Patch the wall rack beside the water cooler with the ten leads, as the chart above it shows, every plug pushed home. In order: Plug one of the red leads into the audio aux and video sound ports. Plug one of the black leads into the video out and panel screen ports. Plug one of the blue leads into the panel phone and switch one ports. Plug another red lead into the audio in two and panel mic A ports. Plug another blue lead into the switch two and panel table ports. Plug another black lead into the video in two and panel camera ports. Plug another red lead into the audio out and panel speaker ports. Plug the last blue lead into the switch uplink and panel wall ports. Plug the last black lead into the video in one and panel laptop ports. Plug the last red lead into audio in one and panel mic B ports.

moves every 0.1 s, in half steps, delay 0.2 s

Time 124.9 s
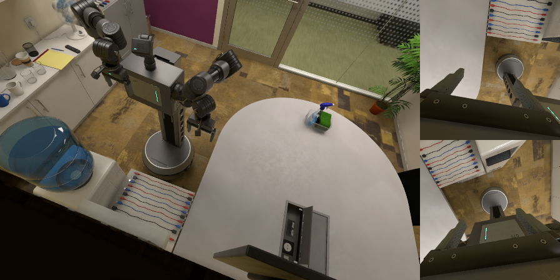C558 R407688434500600500409500542110e372631495 L508705384500600500409500542110e534643441

hold
R500496500 L500496500
R500488500e500488500 L500488500e500488500
R500478500e498476498 L500478500e502476500
R500466502e496464498 L500466502e502466500
R500456502e502458502 L500456502e498458500
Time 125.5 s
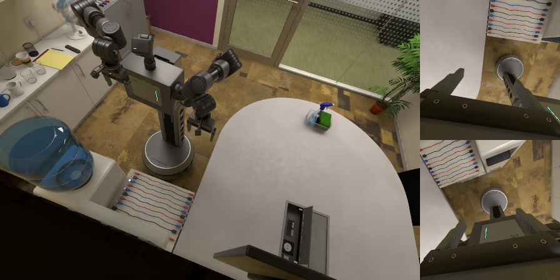C558 R407687434500600500409500542110e372631495 L508703384500600500409500542110e534642441

R500446500e511454507 L498446500e492452503
R500448500e508454505 L498446500e492452503
R498452500e504456502 L500450500e496454500
R498454500e500456500 L500456500e500456500
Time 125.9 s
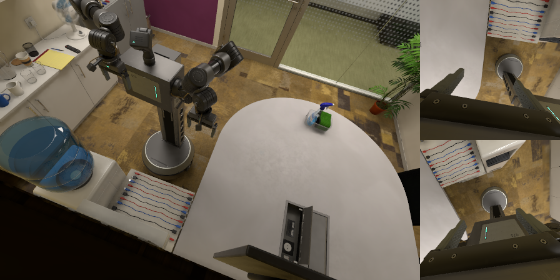C558 R407677434500600500409500542110e373622496 L508694384500600500409500542110e533633442

R500456500e500456500 L500456500e500456500
R500460500e498458498 L500460500e502458500
R500458500e500458500 L500458500e500458500
R498454500e500456502 L500456502e500456500
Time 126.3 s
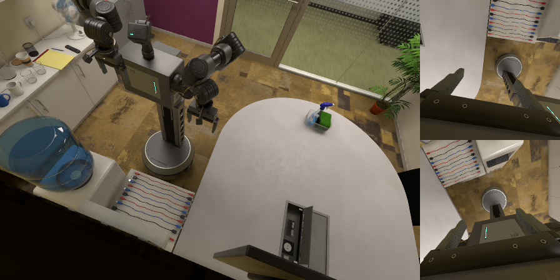C558 R407667434500600500409500542110e374613496 L508684384500600500409500542110e533624442

R498456502e500456500 L498456502e500456500
R500456502e500456500 L498456500e500456500
R500458500e500456498 L500456500e500456500
R500458500e498456498 L500458500e502456500
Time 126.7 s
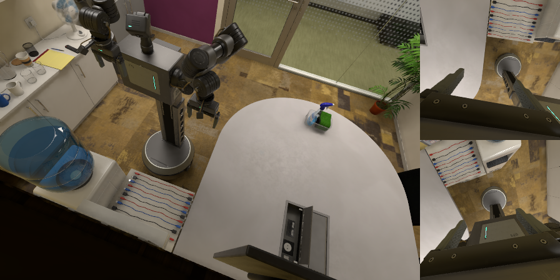C558 R407658435500600500409500542110e374604496 L508675384500600500409500542110e533615442

R500458500e498456498 L500458500e502458500
R500458500e498456500 L500458500e502458500
R500456500e500456500 L500454500e500456500
R498456500e500456500 L500456500e500456500
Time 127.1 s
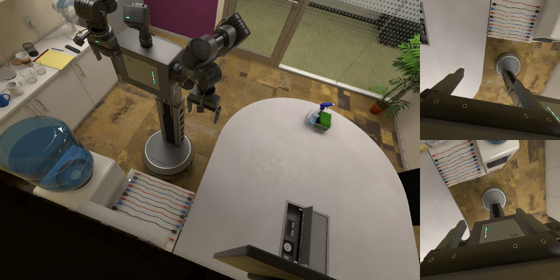C558 R407649434500600500409500542110e373595496 L508666384500600500409500542110e533606442

R498460500e494458496 L498460500e504458498
R500470502e485460491 L498472500e512466495
R500484500e489476493 L500484500e510480497
hold
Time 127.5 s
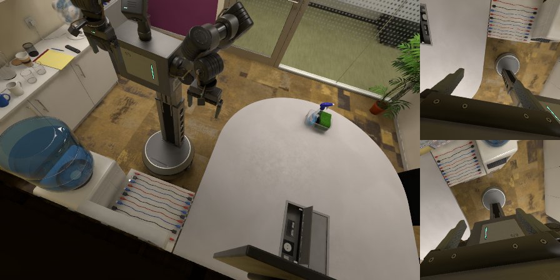C558 R407641435500600500409500542110e373586496 L508657384500600500409500542110e533597442

hold
hold
hold
hold
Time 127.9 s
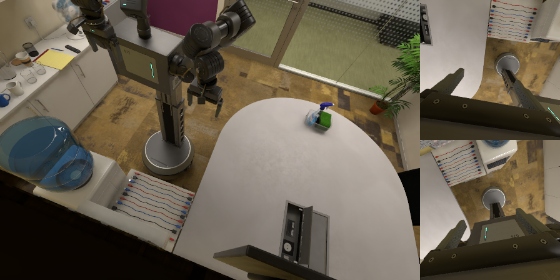C558 R407640434500600500409500542110e372583495 L508656384500600500409500542110e534594441

B500500503
B500500510
B500500520
B500500529
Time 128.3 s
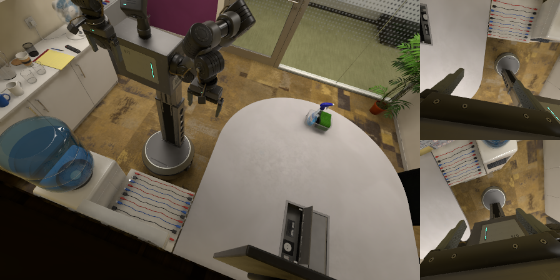C558 R407639434500600500409500542110e372583495 L508656384500600500409500542110e535594441

L504500502 B500500536
R504498502 B500500543
B500500551
L502498502 B500500557
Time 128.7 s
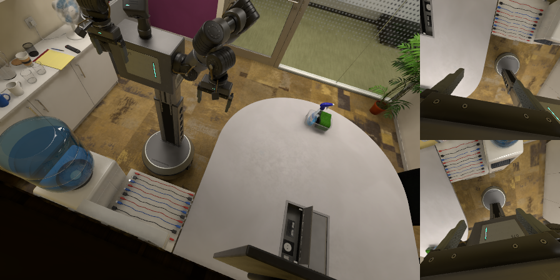C558 R414639432500600500406500533110e373583490 L520656391500600500406500533110e539594449

B500500563
B500500569
B500500572
L501500502 B500500576
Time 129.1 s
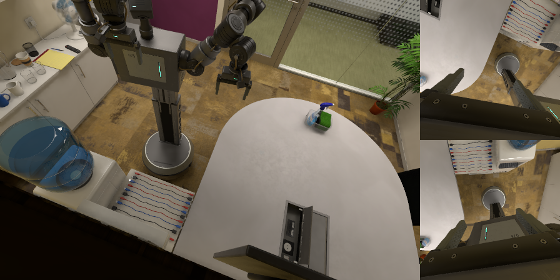C558 R428639429500600500401500515110e377583479 L540656409500600500401500515110e548594468

R501500502 B500500579
B500500580
B500500582
B500500582
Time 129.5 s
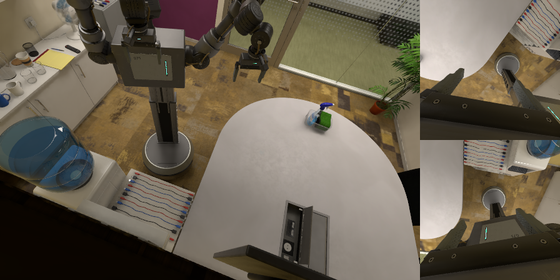C558 R447639429500600500400500492110e385583466 L560656435500600500400500492110e554594495

B500500581
B500500577
B500500575
B500500570
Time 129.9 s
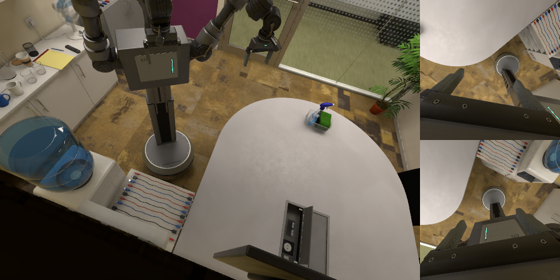C558 R467639434500600500405500467110e397583454 L574656468500600500406500467110e554594524

B500500567
B500500560
B500500555
B500500548
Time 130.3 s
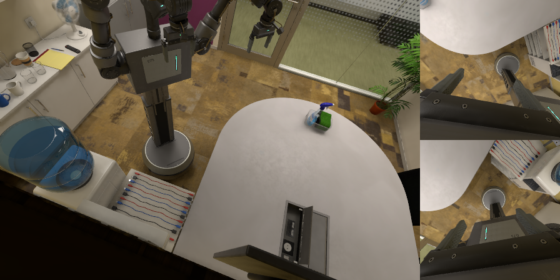C558 R481639442500600500414500448110e410583447 L580656498500600500415500448110e547594549

L498498497 B500500541
B500500533
R498500497 B500500524
L498500497 B500500516
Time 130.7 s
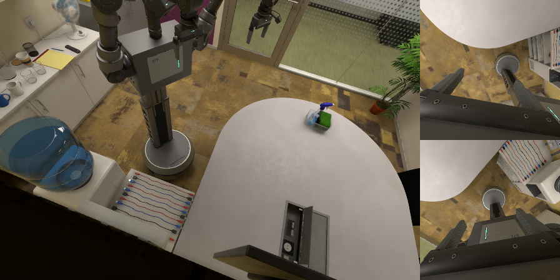C558 R490639449500600500423500437110e420583443 L579656518500600500423500437110e540594565

L500500496
hold
hold
hold
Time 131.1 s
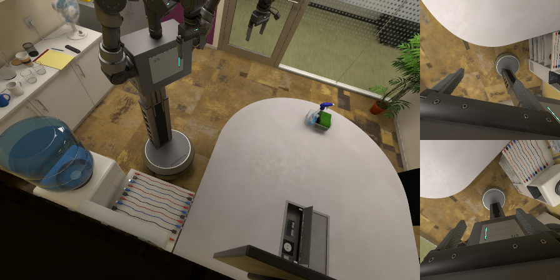C558 R492639451500600500425500434110e423583442 L579656523500600500425500434110e537594570

hold
hold
hold
hold
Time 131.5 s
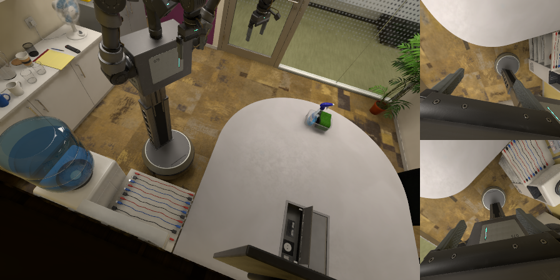C558 R492639450500600500425500434110e423583442 L579656522500600500425500434110e537594570

R502504495
R503512489498500501500
R508518485496500500500
R510526481494500501500
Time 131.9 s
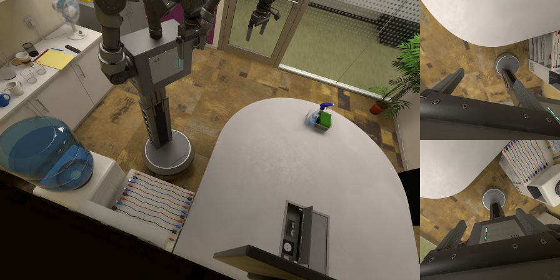C558 R493640450500600500425500434110e423583442 L579656523500600500425500434110e537594570

R513532477492500502500
R515538472489498501500
R516544467489498501500
R515552460488498502500
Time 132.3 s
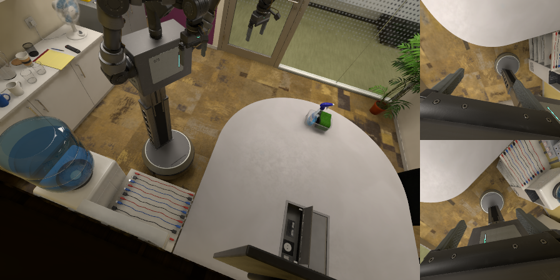C558 R495646446499600495425496434110e426583441 L579656523500600500425500434110e537594570

R518560457487496500500e534514478
R517564455485494501500e536518474
R516570453483494502500e539520475
R517576450483492502500e541520479
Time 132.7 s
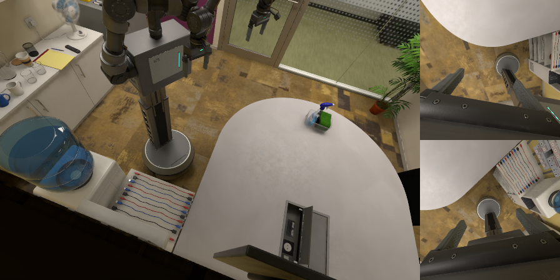C558 R498657437498599486427489433110e431586437 L579656523500600500425500434110e537594570

R516580453483490502500e542522476
R512584455480488501500e546526476
R510590454480486501500e548530475
R508594455480482501500e549534472
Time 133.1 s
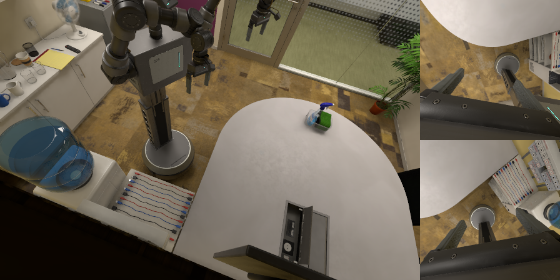C558 R502674427497596474432479430110e440590432 L579656523500600500425500434110e537594570

R506596461482478500500e550538474
R504598464482474500500e550542474
R501600472485472501500e551546473
R497602481487470500500e554552474
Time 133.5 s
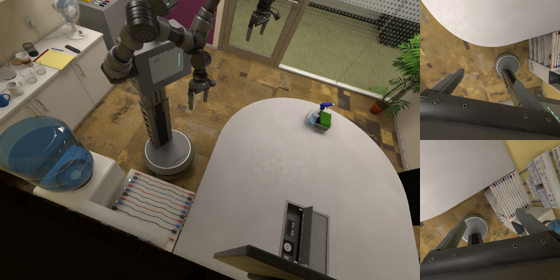C558 R504694418501592461442468425110e450597427 L579656522500600500425500434110e537594570

R495602491487466498500e552556475
R492602502491464496500e552560475
R490602516497462495500e553566477
R493600533503464489500e551570477
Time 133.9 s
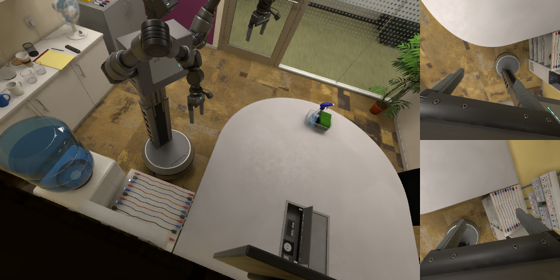C558 R503715415511588453460461417110e461608421 L579656523500600500425500434110e537594570

R499600555513472482500
R511598576526484473500
R519592596540496465500
R524584614552508461500
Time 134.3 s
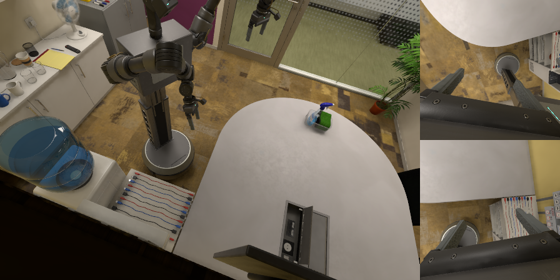C558 R503736423529588462476468408110e472623417 L579656522500600500425500434110e537594570

R521572627561520461500
R517562636570530461500e537614494
R509556629577544471500e529622491
R500566606579564492500e515628481
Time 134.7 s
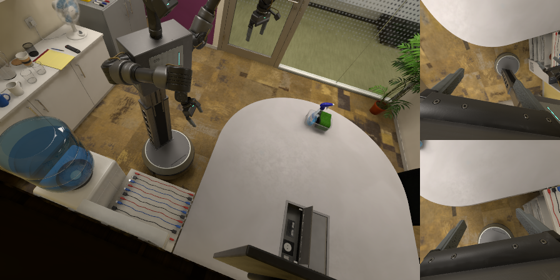C558 R507753448552585492465513407110e482644412 L579656522500600500425500434110e537594570

R490592575577584523500e499634471
R477622551576600550500
R460636539573608570500
R442636544571612583500
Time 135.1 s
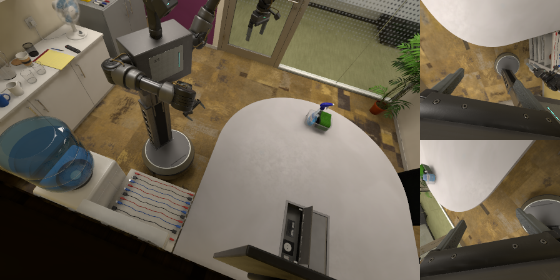C558 R506770468552585511426551456110e486670410 L579656523500600500425500434110e537594570

R432624556564612588500e452636473
R435604561559614586500e447628485
R458574558549612571500e444608489
R489548544539610552500e445586486
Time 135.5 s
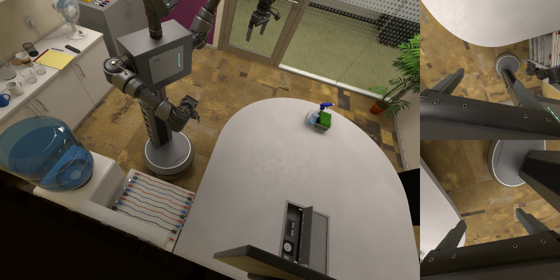C558 R494798479512595530411497545110e478700403 L579656522500600500425500434110e537594570

R516530530529608539500e447568485
R534518514525608530500e449556484
R546510501523610526500e450548483
R546508489525610525500e451546485
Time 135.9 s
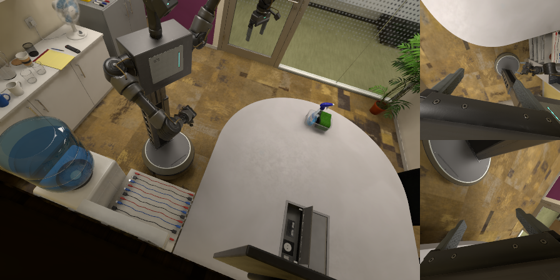C558 R493808487510587548476455586110e467719401 L579656523500600500425500434110e537594570

R544506481526610524500e450542486
R539508471526608524500e449540489
R532510463529608525500e448540491
R527514456533608523500e446540492
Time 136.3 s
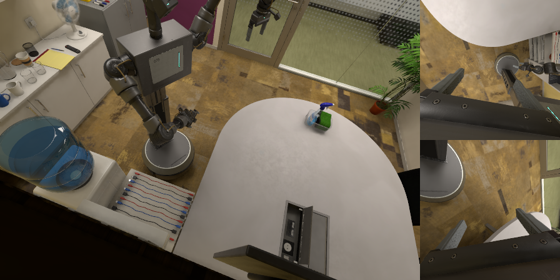C558 R503810485533582546551443565110e457729398 L579656523500600500425500434110e537594570

R521516450534606523500e447536494
R513518443534602521500e448534496
R506520438534602521500e446532497
R497522438534600518500e447530498
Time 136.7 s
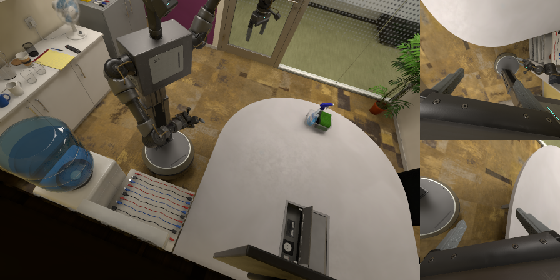C558 R508813475549580533586449496110e446737396 L579656523500600500425500434110e537594570

R490522438533598516500e448528500
R482522440532596513500e449526502
R474522442529592512500e453526505
R469520449528590510500e455524508
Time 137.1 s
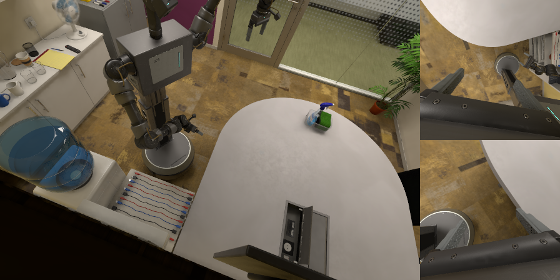C558 R507817462556582514563469429110e435743396 L579656523500600500425500434110e537594570

R462518457527588508500e459524512
R455514467524584508500e461524516
R449510477520580508500e465524519
R447506485517578507500e466524522
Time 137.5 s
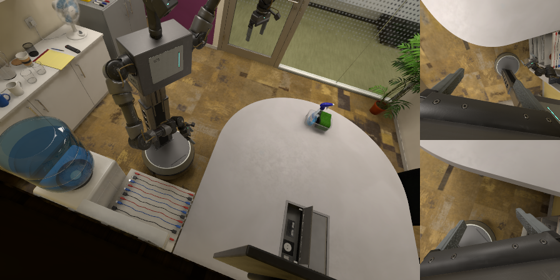C558 R500821452553585495507490401110e425748397 L579656522500600500425500434110e537594570

R445504490517574507500e472522524
R443502494514570506500e474520523
R442500497512566505500e474520523
R441500499510564506500e475518525
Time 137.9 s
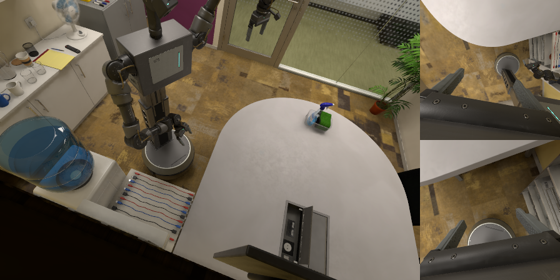C558 R488822449541589480453502411110e418753402 L579656523500600500425500434110e537594570

R444498500507558505500e478516523
R446496501505554506500e481514519
R447496503503550505500e481514519
R450496504503546505500e482510518
